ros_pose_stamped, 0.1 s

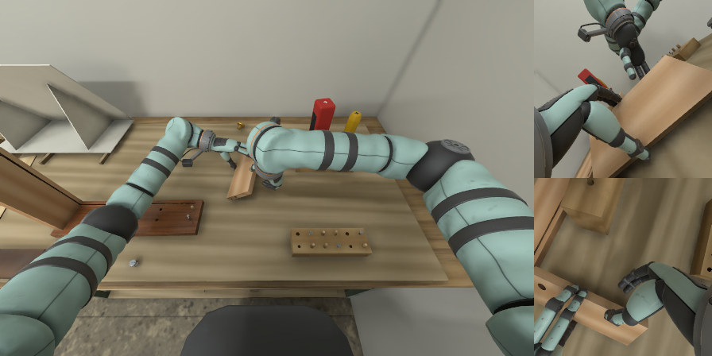R 491 20 77, 51 57 -64, -17 -67 -73, 41, tips 13 12 104, 18 67 105, 4 67 105. L 557 64 55, -9 -59 -80, 13 79 -60, 80, tips 13 9 104, 17 -83 105, 3 -84 105. Base. Head 0 42. Camera 166 1 480, 62 0 -79, 0 -100 0
right_pose: {position: {x: 0.4911, y: 0.0196, z: 0.0774}, orientation: {x: -0.888, y: 0.184, z: -0.211, w: 0.365}}
right_gripper: {position: 0.0415}
right_thumb: {thumb_x: 0.0128, thumb_y: 0.0125, thumb_z: 0.1043}
right_index: {index_x: 0.0179, index_y: 0.0665, index_z: 0.1054}
right_middle: {middle_x: 0.0036, middle_y: 0.0666, middle_z: 0.1051}
left_pose: {position: {x: 0.5569, y: 0.0644, z: 0.0551}, orientation: {x: -0.075, y: -0.946, z: 0.313, w: 0.025}}
left_gripper: {position: 0.0801}
left_thumb: {thumb_x: 0.0127, thumb_y: 0.0092, thumb_z: 0.1036}
left_index: {index_x: 0.0175, index_y: -0.0832, index_z: 0.1050}
left_middle: {middle_x: 0.0033, middle_y: -0.0837, middle_z: 0.1052}
base: {forward: 0.0000, left: 0.0000, turn_left: 0.000}
head: {pan: -0.001, tilt: 0.732}

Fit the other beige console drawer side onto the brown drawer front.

right_pose: {position: {x: 0.4912, y: 0.0195, z: 0.0777}, orientation: {x: -0.887, y: 0.185, z: -0.212, w: 0.366}}
right_gripper: {position: 0.0411}
right_thumb: {thumb_x: 0.0128, thumb_y: 0.0125, thumb_z: 0.1044}
right_index: {index_x: 0.0178, index_y: 0.0667, index_z: 0.1054}
right_middle: {middle_x: 0.0036, middle_y: 0.0664, middle_z: 0.1047}
left_pose: {position: {x: 0.5563, y: 0.0643, z: 0.0552}, orientation: {x: -0.075, y: -0.946, z: 0.313, w: 0.025}}
left_gripper: {position: 0.0373}
left_thumb: {thumb_x: 0.0136, thumb_y: -0.0191, thumb_z: 0.1067}
left_index: {index_x: 0.0169, index_y: -0.0645, index_z: 0.1063}
left_middle: {middle_x: 0.0034, middle_y: -0.0736, middle_z: 0.1055}
